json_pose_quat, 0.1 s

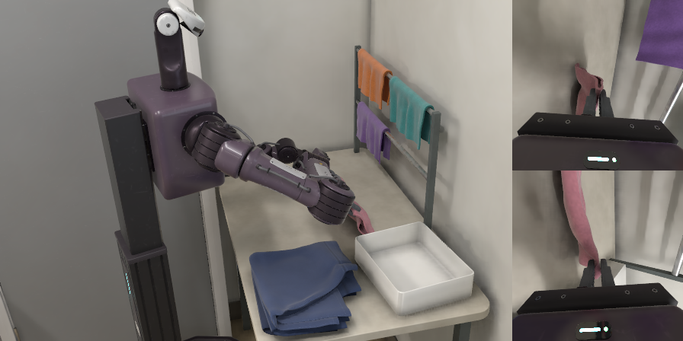R 514 -153 98, 75 -21 -63, 61 -16 78, 11. L 568 43 97, 75 -21 -62, 60 -16 78, 6. Base. Camera -344 -1450 1081, 34 81 -47, 91 -42 -7
{"right": {"position": [0.514, -0.153, 0.098], "rotation": [0.343, 0.717, 0.548, 0.261], "gripper": 0.011}, "left": {"position": [0.568, 0.043, 0.097], "rotation": [0.345, 0.716, 0.548, 0.261], "gripper": 0.006}, "base": [0.000, 0.000, 0.000]}

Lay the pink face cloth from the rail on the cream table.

{"right": {"position": [0.501, -0.149, 0.084], "rotation": [0.339, 0.719, 0.549, 0.258], "gripper": 0.009}, "left": {"position": [0.556, 0.047, 0.082], "rotation": [0.337, 0.720, 0.550, 0.256]}}
